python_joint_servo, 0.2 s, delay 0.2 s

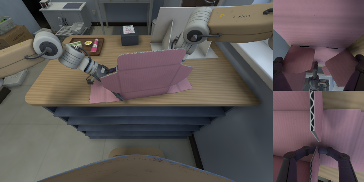R joints 106 14 -118 79 -58 24 -122, 455 -132 862, -3 20 -98, 17 -97 -20, 0, tips 0 -9 128, 0 4 127. L joints 78 35 -78 92 -57 11 -21, 439 74 888, 5 -69 -72, 98 18 -11, 126, tips 0 100 127, 0 -100 130. Torso joints 451. Base. Head 0 54. Camera 98 1 1310, 58 0 -82, 0 -100 0
right.servo_j([1.848, 0.247, -2.057, 1.371, -1.015, 0.422, -2.123])
right.gripper.move(0.000)
right.move_thumb(0.000, -0.009, 0.128)
right.move_index(0.000, 0.004, 0.127)
left.servo_j([1.354, 0.611, -1.356, 1.611, -0.991, 0.189, -0.367])
left.gripper.move(0.126)
left.move_thumb(0.000, 0.100, 0.127)
left.move_index(0.000, -0.100, 0.130)
torso.move(0.451)
base.move(0.000, 0.000, 0.000)
head.move(-0.001, 0.951)

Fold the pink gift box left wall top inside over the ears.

right.servo_j([1.841, 0.250, -2.057, 1.371, -1.007, 0.417, -2.124])
right.move_thumb(0.000, 0.003, 0.120)
right.move_index(0.000, -0.013, 0.116)
left.servo_j([1.348, 0.623, -1.354, 1.665, -0.978, 0.138, -0.360])
left.move_thumb(0.000, 0.084, 0.137)
left.move_index(0.000, -0.078, 0.143)
